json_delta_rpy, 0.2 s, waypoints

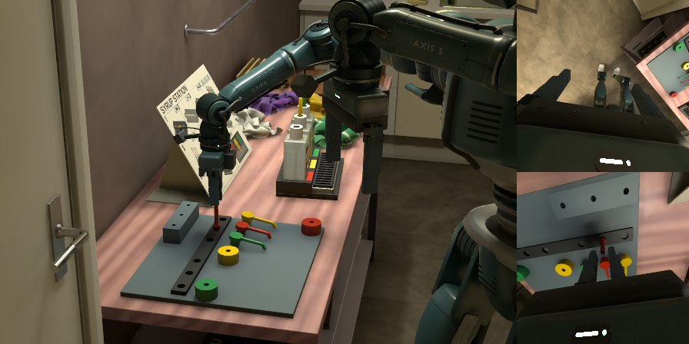R 439 -475 101, -1 0 -100, -49 -87 0, 20. L 436 202 438, 0 0 -100, 0 -100 0, 110. Base. Camera 909 1178 884, -30 -87 -39, -95 33 0

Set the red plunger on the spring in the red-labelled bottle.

{"right": {"position": {"x": 0.0, "y": 0.0, "z": -20.0}, "rotation": {"roll": 0.1, "pitch": -0.5, "yaw": 0.6}}, "left": {"position": {"x": -0.3, "y": 0.0, "z": -0.5}}, "base": {"forward": -0.1, "left": 0.1, "turn_left": 0.0}}
